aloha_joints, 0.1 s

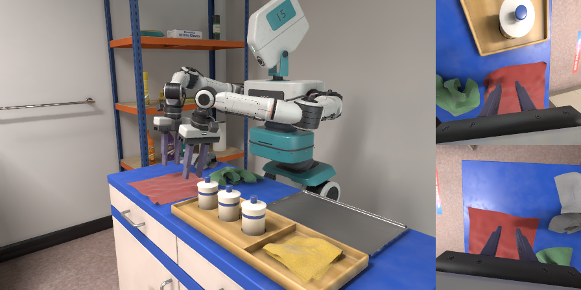R joints 111 13 -112 71 -70 77 -35, 566 -68 64, 10 1 -99, -99 5 -10, 39. L joints 91 25 -80 72 -88 88 133, 580 99 64, 9 -21 -97, 99 -5 10, 39. Torso joints 218. Base. Camera 1114 934 404, -59 -77 -24, -79 61 -1
[1.581, 0.438, -1.392, 1.252, -1.536, 1.529, 2.323, 0.30, 1.929, 0.230, -1.958, 1.231, -1.213, 1.346, -0.604, 0.31, 0.218, 0.000, 0.000, 0.000]

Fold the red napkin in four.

[1.572, 0.320, -1.397, 0.974, -1.491, 1.582, 2.178, 0.30, 1.835, 0.120, -1.944, 0.918, -1.157, 1.458, -0.789, 0.31, 0.218, 0.000, 0.000, 0.000]
